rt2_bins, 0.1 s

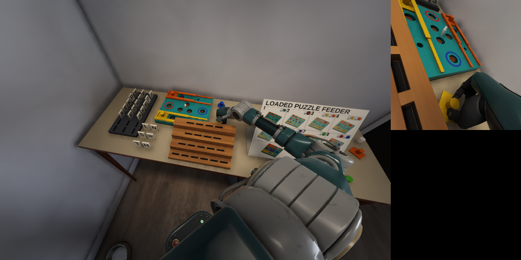R 455 -460 39, 0 0 -100, 99 -16 0, 7, tips 16 31 124, 16 61 126, 7 45 63, -10 43 56, -22 42 51. Base. Head -34 54. Camera 111 -47 691, 48 -33 -82, -57 -82 0

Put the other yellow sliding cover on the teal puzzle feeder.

0 137 131 140 130 129 140 255 128 128 128 128 128 128 128 128 128 128 128 128 128 128 128 128 128 128 128 128
